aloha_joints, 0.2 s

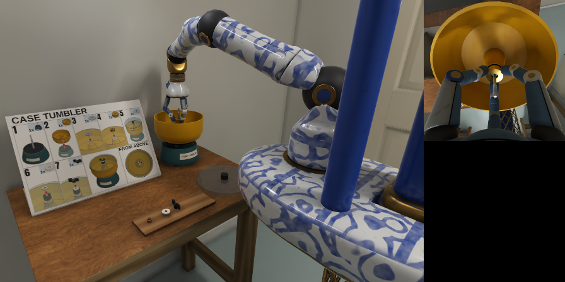R joints -17 63 -41 59 38 70 111, 668 -20 182, -1 -1 -100, -65 -76 1, 26, tips 0 -21 146, 18 11 146, -19 11 146. Torso joints 573. Base. Camera -223 613 510, 68 -63 -36, -67 -74 3
[-0.291, 1.106, -0.711, 1.027, 0.661, 1.220, 1.933, 0.19, 0.000, -0.021, 0.146, 0.018, 0.011, 0.146, -0.019, 0.011, 0.146, 0.573, 0.000, 0.000, 0.000]

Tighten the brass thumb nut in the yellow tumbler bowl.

[-0.282, 1.093, -0.683, 1.033, 0.631, 1.208, 1.638, 0.20, 0.000, -0.022, 0.146, 0.020, 0.011, 0.146, -0.019, 0.012, 0.146, 0.572, 0.000, 0.000, 0.000]
